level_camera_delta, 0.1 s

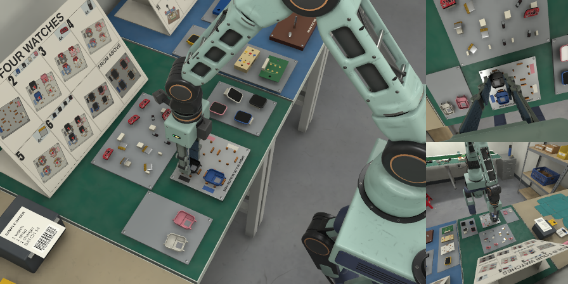R -54 1065 696, 0 100 0, 45 0 89, 35. Base. Camera 1114, 0 82 57, 100 0 0

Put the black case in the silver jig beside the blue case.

R500501500500500500496 B500500500
